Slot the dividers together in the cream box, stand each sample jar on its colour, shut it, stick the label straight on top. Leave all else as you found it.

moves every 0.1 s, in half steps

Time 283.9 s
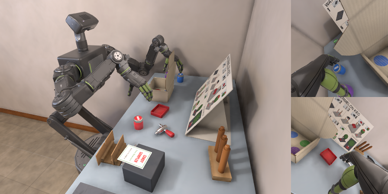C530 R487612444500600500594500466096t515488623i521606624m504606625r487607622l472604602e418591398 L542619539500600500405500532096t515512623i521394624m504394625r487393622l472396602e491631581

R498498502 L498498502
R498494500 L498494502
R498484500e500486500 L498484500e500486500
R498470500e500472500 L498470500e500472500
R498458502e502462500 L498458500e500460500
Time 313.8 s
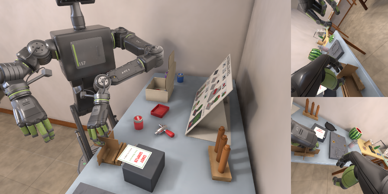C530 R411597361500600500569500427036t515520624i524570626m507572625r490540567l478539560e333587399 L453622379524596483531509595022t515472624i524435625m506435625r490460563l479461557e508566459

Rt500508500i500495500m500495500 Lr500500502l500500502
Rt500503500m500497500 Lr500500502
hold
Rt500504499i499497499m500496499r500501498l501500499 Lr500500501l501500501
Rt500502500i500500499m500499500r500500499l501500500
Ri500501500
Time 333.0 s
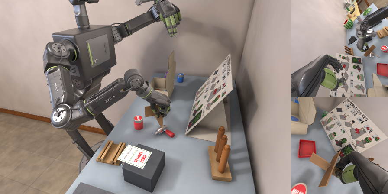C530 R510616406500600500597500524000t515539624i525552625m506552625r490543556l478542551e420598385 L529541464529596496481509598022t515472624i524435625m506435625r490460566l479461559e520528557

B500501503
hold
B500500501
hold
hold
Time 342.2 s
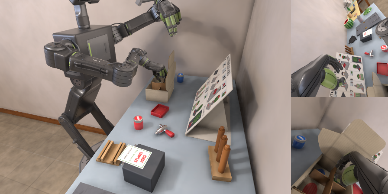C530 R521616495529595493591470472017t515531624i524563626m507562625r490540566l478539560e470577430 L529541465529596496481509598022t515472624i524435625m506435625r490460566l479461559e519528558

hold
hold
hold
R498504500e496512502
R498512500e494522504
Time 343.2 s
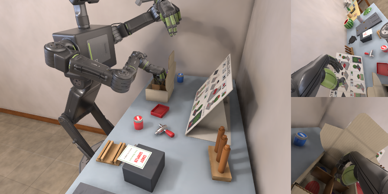C530 R521621495529595493591470472015t515533624i524563626m507562625r490540566l478539560e468585431 L529541465529596496481509598022t515472624i524435625m506435625r490460566l479461559e519528558

R498520498e490524502
Rt500497501
R496506498t500496501
Rt500495501
Rt500494501
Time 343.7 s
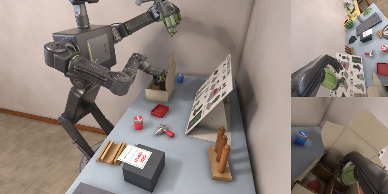C530 R521623495529595493591470472013t515535624i524563626m507562625r490540566l478539560e467587431 L529541465529596496481509598022t515472624i524435625m506435625r490460566l479461559e519528558

R496500498t500493502
R488474501t500492502
R476446505
R459438512t500499500
R447450516t500503499
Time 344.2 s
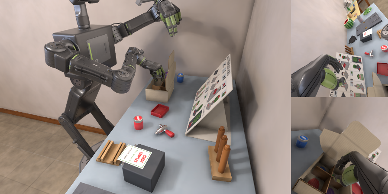C530 R517615496529596493591470472020t515528625i524563626m507562625r490540566l478539560e468585432 L529541465529596496481509598022t515472624i524435625m506435625r490460566l479461559e519528558

R463472512
hold
hold
Rt500501500
hold
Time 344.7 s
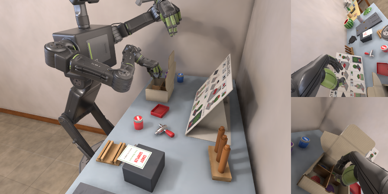C530 R512612498529596493591470472017t515531625i524563626m507562625r490540566l478539560e468585434 L529541465529596496481509598022t515472624i524435625m506435625r490460566l479461559e519528558

hold
Rt500499500i500502500m500499500
Rt500490502i499512502m499492494
Rt499475502i498528502m498482476
Rt500466500i495533500m499482459
Rt501468497i493528496m500492462
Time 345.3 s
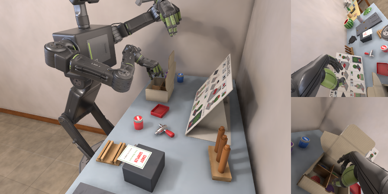C530 R512612498529595493591470472044t514508627i522590628m505544599r490540566l478539560e468585434 L529541465529596496481509598022t515472624i524435625m506435625r490460566l479461559e519528558

Rt501480496i494516496m501499479
Rm501499493
Rm501500495
Ri499501500
hold
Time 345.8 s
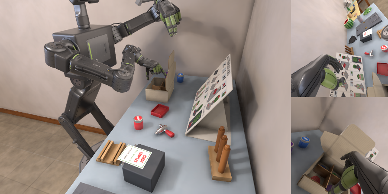C530 R512612498529595493591470472071t515488623i516605624m506543575r490540566l478539560e468585434 L529541465529596496481509598022t515472624i524435625m506435625r490460566l479461559e519528558

R494498492500496500500t500513501i500492501
R485498475502484506500t500517502i500483502e492496452
R476500455505474512500t500515501i500484501e480494417
R471500445507468514500t500511500i500487500e467496401
R471500441507466514500i500495500l500500499e457496398
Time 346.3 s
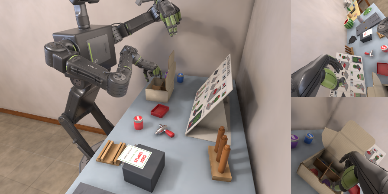C530 R508612490523597500597478487044t515506625i515586625m506543574r490540566l478539560e464584419 L529541465529596496481510598022t515472624i524435625m506435625r490460566l479461559e519528558

R473502437507468512500t500502500l501500500e447496398
R473504431507468512500t500507500i500492500r500500499l500500499e435494397
R473504425505466512500t499500500i500499500r499500500l500501500e425486397
R472506417505466512500t499500500e413480400
R472506407505466512500t500498500r500500501l500500501e401474404
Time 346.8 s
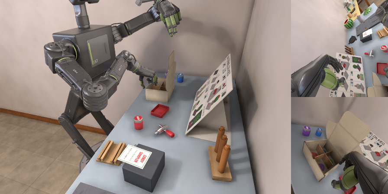C530 R500614471510599510598489517037t515511625i515582626m506543574r490540566l478539559e446581391 L529541465529596496481509598022t515472624i524435625m506435625r490460566l479461559e519528558

R471508401505468512500e396470415
R471508399502470510500e397466429
R473506397502472508500
R475506397502476506500
R473506399500478506500
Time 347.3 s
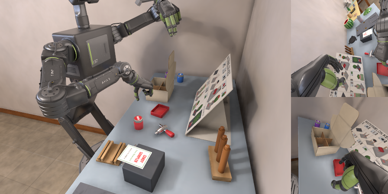C530 R493616447499599514591495540038t515510625i515584626m506543574r490540566l478539560e418573373 L529541465529596496481509598022t515472624i524435625m506435625r490460566l479461559e519528558

R473504399498480506500
R473502401498482504500
R471502399498482504500
R474500413498486504500
R484498453498492502500
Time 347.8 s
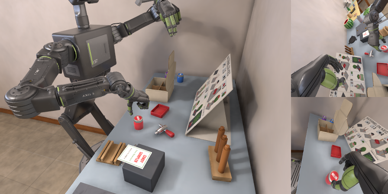C530 R485617417492599512583499556039t515510625i515584626m506543574r490540566l478539560e401568369 L529541465529596497481509598022t515472624i524435625m506435625r490460566l479461559e519528558

hold
hold
hold
hold
hold
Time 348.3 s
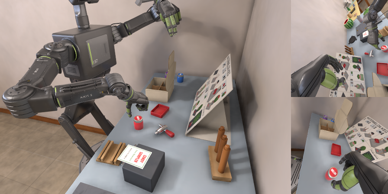C530 R485617415492599512582500557039t515510625i515584626m506543574r490540566l478539560e400568369 L529541465529596497481509598022t515472624i524435625m506435625r490460566l479461559e519528558

R500498504
hold
hold
R502518504
R506536506
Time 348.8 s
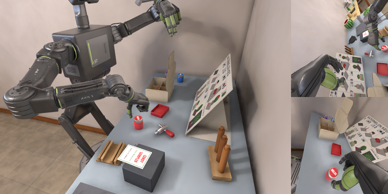C530 R485619416492599512582500557039t515510625i515584626m506543574r490540566l478539560e400569369 L529541465529596497481509598022t515472624i524435625m506435625r490460566l479461559e519528558

R504540506
R498534506
R494528506
R496522506e502502500
R498512504
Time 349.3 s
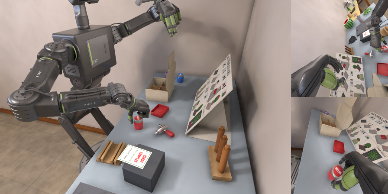C530 R485628417492599512582500557039t515510625i515584626m506543574r490540566l478539560e401572370 L529541465529596497481509598022t515472624i524435625m506435625r490460566l479461559e519528558

hold
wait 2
Rt500505500i500495500
hold
Ri500495500
Rt500504500i500495500
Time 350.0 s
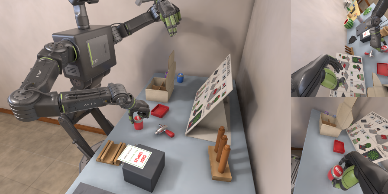C530 R486628417492599512582500557032t515514625i515579626m506543574r490540566l478539560e402572370 L529541465529596497481509598022t515472624i524435625m506435625r490460566l479461559e519528558

Ri500495500
Rt500504500i500495500
Rt500504500i500495500
Rt500501500i500498500
Rt500507499i500493499m500500499r500500498l501500499
Rt501514497i501486497m500500497r500500497l501500497
Rt501518496i502483496m500500497r500500497
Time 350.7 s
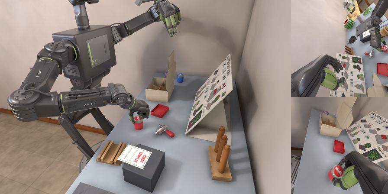C530 R486628417492599512582500557025t515518625i515573626m507543573r490540565l479539559e402572370 L529541465529596497481509598022t515472624i524435625m506435625r490460566l479461559e519528558

Rm500500497r500500497l501500497
Rt501518496i502481495m500500497r500500497
Rm500500497r500500497l501501498
Rm500500497r500500497l500500498
hold
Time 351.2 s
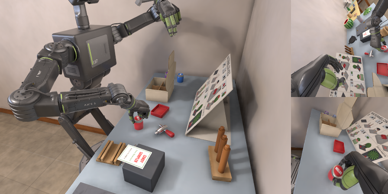C530 R486628417492599512582500557024t515519624i514572625m507543567r490540560l479539554e401572370 L529541465529596497481509598022t515472624i524435625m506435625r490460566l479461559e519528558

Ri503482496m500500497r500501497l500500498
R498480502
R498452502
R503432512m500501498r499501498l500501499
R507428530
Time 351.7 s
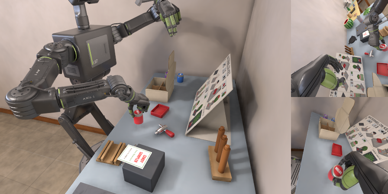C530 R486620417492599512582500557024t515519624i515572625m507543564r490541557l479540552e402569369 L529541465529596497481509598022t515472624i524435625m506435625r490460566l479461559e519528558

R513438555500498500500
R518446579500496502500m500501499r500502499l500501499
R522454595500496502500
R525458601500496502500e583488518
R523464601500496500500e587482526
